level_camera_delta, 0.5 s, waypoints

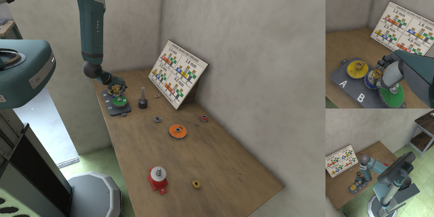R -224 497 730, -18 95 27, 82 0 57, 33, tips 11 23 124, 25 71 126, 6 72 125. Base. Camera 571, 5 64 77, 100 -8 0

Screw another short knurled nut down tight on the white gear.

R499500500491486493499t504501500i499501499m501499500 B500500500
